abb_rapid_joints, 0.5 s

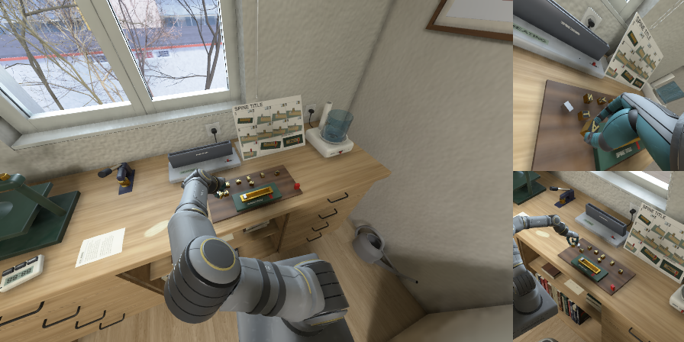R joints -89 49 -68 102 19 41 58, 473 207 90, -3 2 -100, 83 -56 -4, 9, tips 13 24 104, 13 53 105, 6 37 55. Torso joints 571. Camera 18 144 684, 68 -14 -72, -20 -98 0
MoveAbsJ [-88.6,49.3,-67.7,102.4,18.7,41.0,57.7], vmax, fine, tool0;
g_MoveTo 8.7;
Set_thumb [13.0,23.7,104.3];
Set_index [12.7,53.3,105.2];
Set_middle [5.7,36.7,54.8];
Set_torso [571.1];

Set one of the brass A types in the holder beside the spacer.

MoveAbsJ [-49.6,18.1,-40.4,117.2,20.1,23.9,-9.1], vmax, fine, tool0;
g_MoveTo 0.0;
Set_thumb [13.8,35.4,100.7];
Set_index [14.7,42.6,101.7];
Set_middle [5.8,37.7,52.8];
